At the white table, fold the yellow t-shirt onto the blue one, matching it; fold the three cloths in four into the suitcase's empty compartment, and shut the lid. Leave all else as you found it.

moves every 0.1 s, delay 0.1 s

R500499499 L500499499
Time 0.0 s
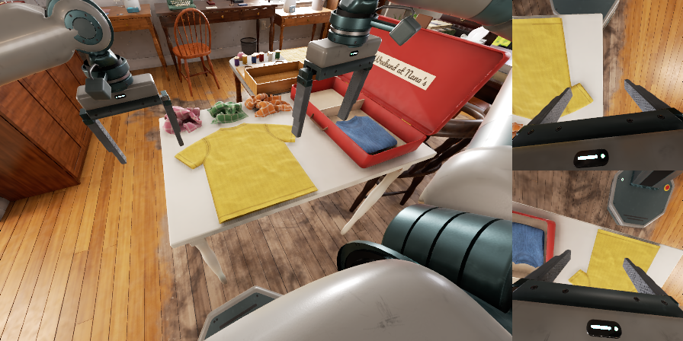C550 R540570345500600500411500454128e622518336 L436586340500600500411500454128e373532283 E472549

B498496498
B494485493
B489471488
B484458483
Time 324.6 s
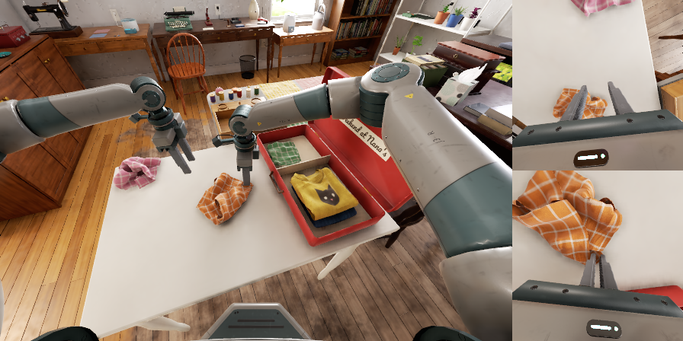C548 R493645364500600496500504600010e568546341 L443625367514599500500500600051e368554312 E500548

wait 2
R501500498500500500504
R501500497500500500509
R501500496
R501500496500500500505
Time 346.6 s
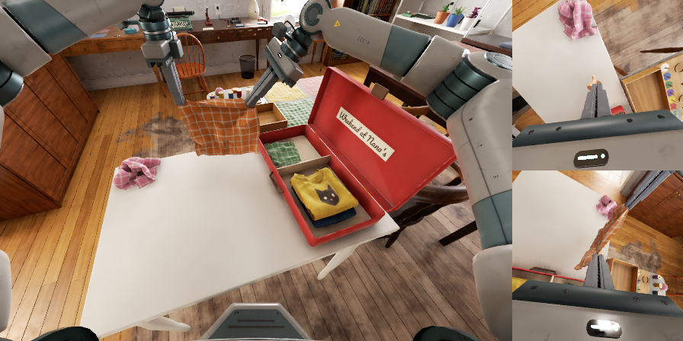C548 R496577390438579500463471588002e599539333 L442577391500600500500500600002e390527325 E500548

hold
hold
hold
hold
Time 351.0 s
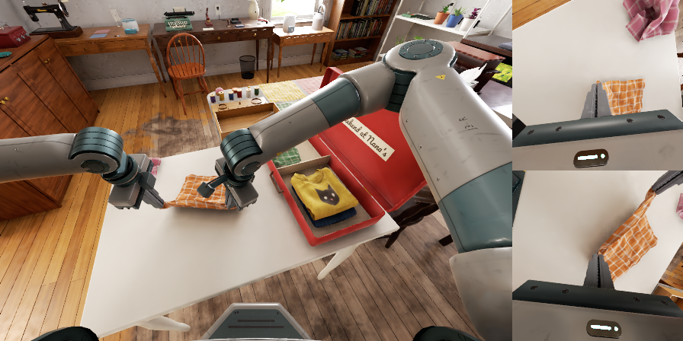C548 R481627329479596517448475581002e573536340 L427627330500599517500483599002e349554288 E500548

R503494504494511501500 L504493508496501500500
R504493505493513501500 L504493510496501500500e507492512
R504493506492515501500 L504493511495502501500e508494514
R504494507492515501500 L504494512495502501500e509494516
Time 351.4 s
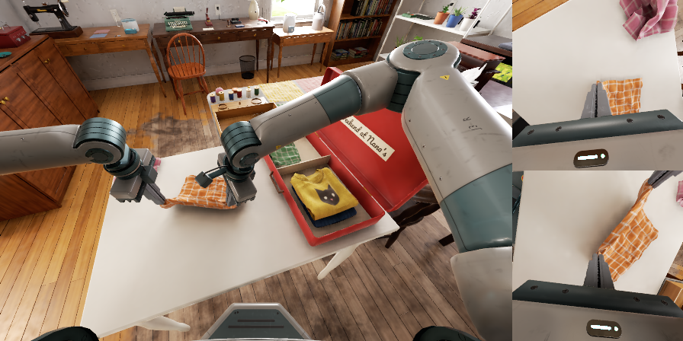C548 R482625330480597513457480588002e575536340 L428626332500599513501487599002e350553290 E500548

R504495508492515501500 L505495512495502501500
R504496508492515501500 L505496513495501500500
R504497509492516500500 L505497514496501500500
R504498510493516499500 L505497514496501500500
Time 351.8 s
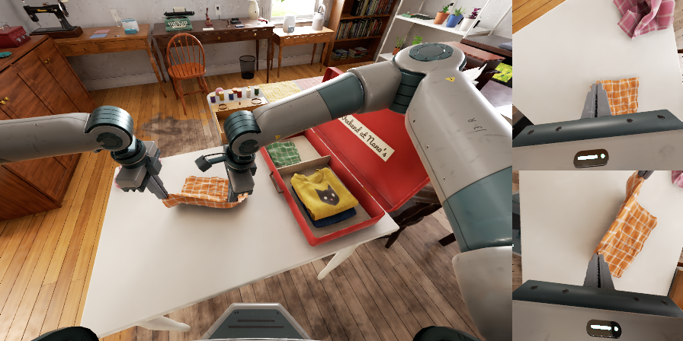C548 R483624333481598507473488595002e577537339 L429624336500600507503493600002e353551295 E500548

R504499511493516498500 L505498514496502500500
R504499512493515497500 L505499515495502500500
R504499513493515496500 L505500516495502500500
R505499514493515496500 L506500516495501500500
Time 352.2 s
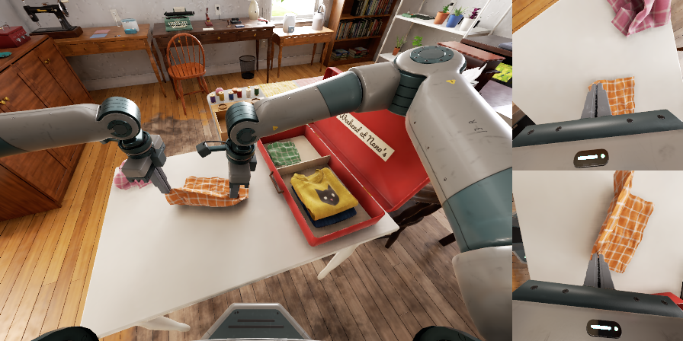C548 R484624337484599502491497600002e577538340 L431624341500600501505499600002e357551300 E500548

R505500514493516496500 L505500516495501500500
R505500514493516496500 L505501515496501500500
R504501514493516496500 L505501515496502500500
R504501514494516496500 L505502515496502500500
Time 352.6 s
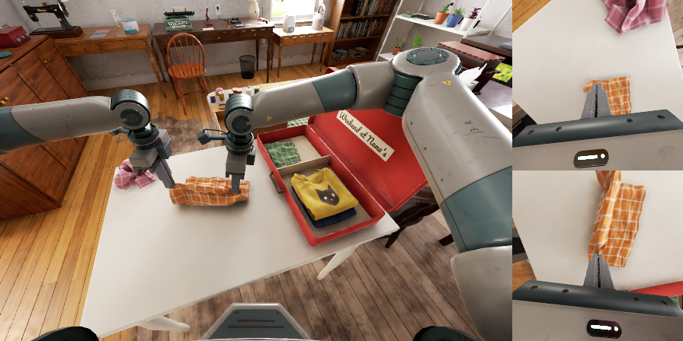C548 R485624341488599497507504600002e576539340 L432624346500600496506504600002e360551304 E500548

R504503513495516496500 L504504515496502500500
R504505513496516496500e492501501 L504506514496501500500
R503509512496516496500 L504509513497501500500
R503511512496516495500 L504511513497502500500
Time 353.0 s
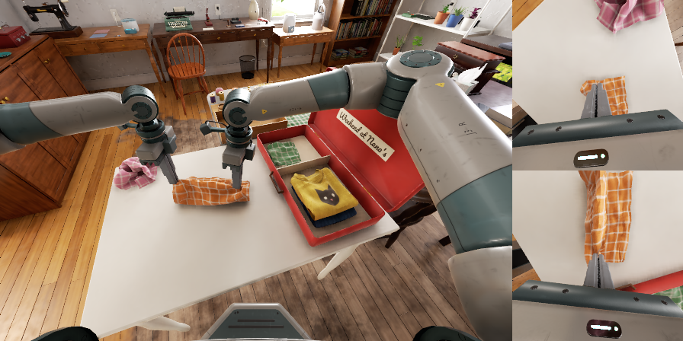C548 R486625346492599492526510596002e573540340 L433626351501600491508509599002e364552309 E500548

R503514512496516495500 L504513514497502500500
R503515512496516495500 L504515514e515506514
R504517513497516496500 L504517513
R503518512499516496500 L505518513500501500500
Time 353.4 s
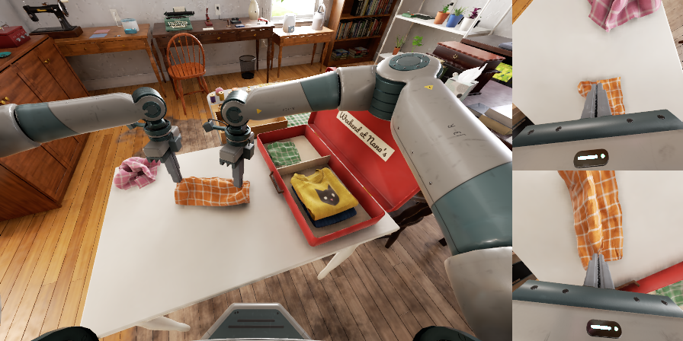C548 R487630350495599488543513589002e570543341 L434631356500599488509512599002e368555312 E500548

R503519511500515497500 L504519511501501500500
R502519510502514498500 L503518510502501500500
R503516508502512499500 L503516507
R502513506502509499500 L502512506502500500500
